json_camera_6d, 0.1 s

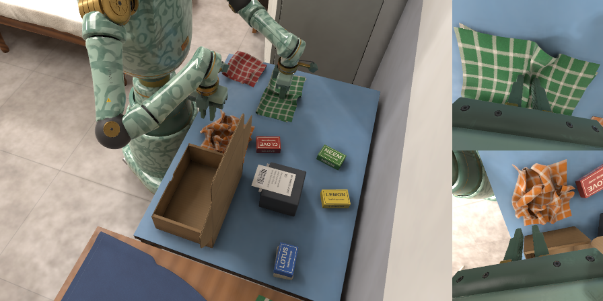R -55 -108 1195, -1 56 83, 94 29 -19, 18. L 205 -207 1413, -1 57 82, -30 78 -54, 16. Base. Camera 1063, 0 -56 -83
{"right": {"position": [-0.055, -0.108, 1.195], "rotation": [0.342, -0.776, 0.530, 0.939, 0.287, -0.186], "gripper": 0.018}, "left": {"position": [0.205, -0.207, 1.413], "rotation": [0.953, 0.253, -0.169, -0.304, 0.783, -0.542], "gripper": 0.016}, "base": [0.000, 0.000, 0.000]}

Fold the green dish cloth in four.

{"right": {"position": [-0.055, -0.108, 1.195], "rotation": [0.342, -0.776, 0.530, 0.939, 0.288, -0.186], "gripper": 0.018}, "left": {"position": [0.204, -0.205, 1.416], "rotation": [0.953, 0.252, -0.170, -0.304, 0.784, -0.541], "gripper": 0.010}, "base": [0.000, 0.000, 0.000]}
